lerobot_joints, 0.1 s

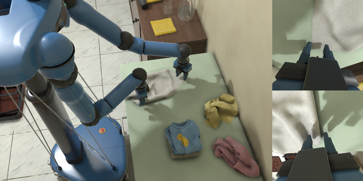R joints -36 1 99 0 -100 25, 375 -3 834, 0 0 -100, 18 -98 0, 37. L joints -9 37 46 -3 -80 -126, 638 134 829, 4 4 -100, -70 72 0, 39. Torso joints 735. Base. Camera 297 -898 2172, 4 58 -81, 99 -13 -5
{"right_j1.pos": -35.8, "right_j2.pos": 1.2, "right_j3.pos": 99.0, "right_j4.pos": -0.1, "right_j5.pos": -100.4, "right_j6.pos": 25.2, "right_grip.pos": 39, "left_j1.pos": -9.4, "left_j2.pos": 36.8, "left_j3.pos": 45.5, "left_j4.pos": -2.7, "left_j5.pos": -80.5, "left_j6.pos": -126.0, "left_grip.pos": 42, "t1.pos": 735.3, "forward.pos": 0.0, "left.pos": 0.0, "turn_left.pos": 0.0}

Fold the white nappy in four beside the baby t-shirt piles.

{"right_j1.pos": -35.8, "right_j2.pos": 1.2, "right_j3.pos": 97.1, "right_j4.pos": -0.1, "right_j5.pos": -98.4, "right_j6.pos": 25.2, "right_grip.pos": 39, "left_j1.pos": -8.8, "left_j2.pos": 40.4, "left_j3.pos": 37.8, "left_j4.pos": -1.5, "left_j5.pos": -77.6, "left_j6.pos": -126.7, "left_grip.pos": 42, "t1.pos": 735.3, "forward.pos": 0.2, "left.pos": 0.2, "turn_left.pos": 0.0}
